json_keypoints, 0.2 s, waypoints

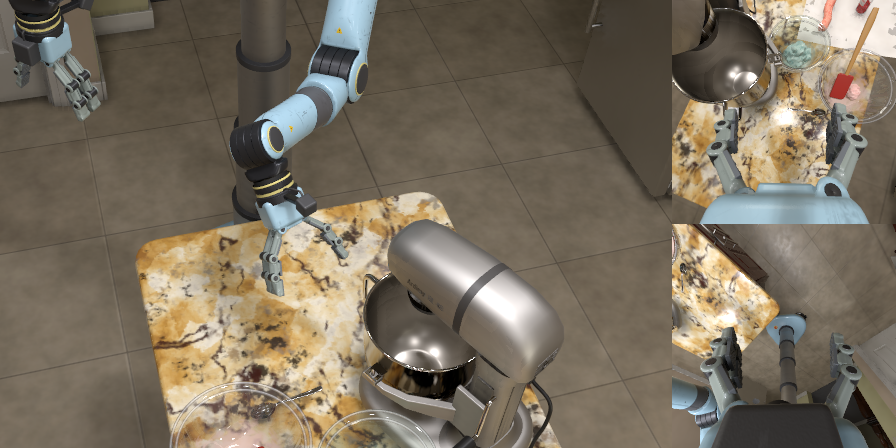R 632 5 454, 0 0 -100, 0 -100 0, 104. L 600 453 264, 25 59 -77, 89 -45 -6, 104. Camera 1474 898 1506, -60 -28 -75, -48 88 5
{"right": {"points": [632.0, 5.1, 573.8, 632.0, 67.1, 453.8, 631.9, -56.9, 453.8]}, "left": {"points": [570.6, 382.9, 356.8, 655.3, 425.4, 260.6, 545.2, 481.5, 268.1]}}

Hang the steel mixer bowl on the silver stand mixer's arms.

{"done": true}
